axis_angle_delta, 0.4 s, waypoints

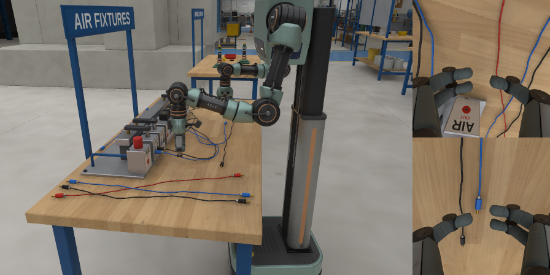R 249 -294 61, 0 1 -100, 100 -2 0, 24, tips 0 -21 130, 12 20 131, -12 20 130. L 458 299 80, 0 0 -100, -4 100 0, 23, tips 0 21 129, 12 -20 130, -12 -20 131. Base. Camera 375 1413 584, -1 -93 -37, -100 2 -1

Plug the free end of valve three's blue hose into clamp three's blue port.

right position: -0.8 -0.4 -0.2; rotation: -0.14 0.02 -0.99 3.5; gripper: 2.4; thumb: 0.0 -0.1 0.0; index: 0.0 0.0 0.0; middle: 0.0 0.0 0.0
left position: 0.1 0.0 0.0; rotation: 0.26 0.91 0.32 0.3; gripper: 2.3; thumb: 0.0 0.1 0.1; index: 0.0 0.0 0.0; middle: 0.0 -0.1 0.0
base: 0.0 0.0 0.0
